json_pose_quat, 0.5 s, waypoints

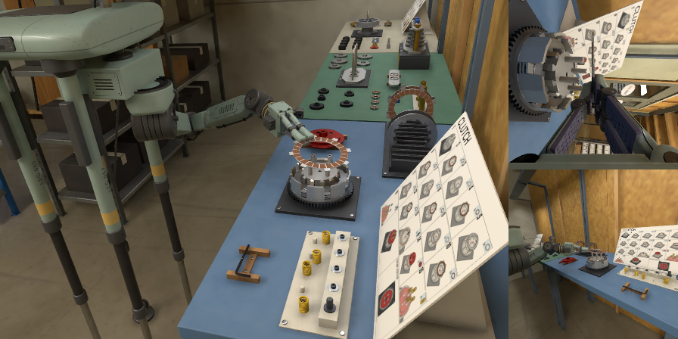R 636 47 142, 70 -70 -14, 10 -10 99, 2. Base. Camera 834 -919 605, -29 82 -49, 95 29 -8
{"arm": {"position": [0.636, 0.047, 0.142], "rotation": [0.606, 0.696, 0.291, 0.251], "gripper": 0.002}, "base": [0.000, 0.000, 0.000]}

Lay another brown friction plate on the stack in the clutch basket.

{"arm": {"position": [0.636, 0.047, 0.120], "rotation": [0.607, 0.696, 0.290, 0.251], "gripper": 0.000}}
